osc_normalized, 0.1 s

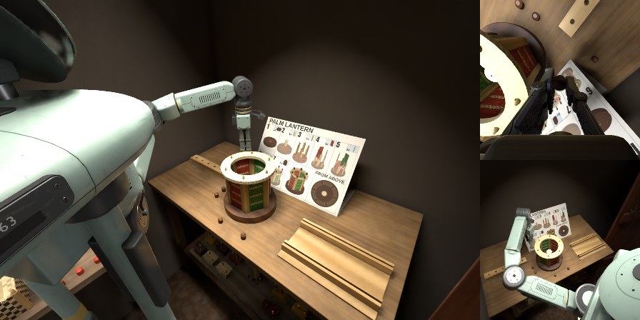R 741 -207 197, 0 0 -100, 99 13 0, 16. Base. Camera -72 -377 631, 83 21 -52, 20 -98 -7

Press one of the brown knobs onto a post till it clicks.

[-0.095, -0.057, 0.076, -0.004, -0.004, -0.049, 0.99, 0.000, 0.000, 0.000]
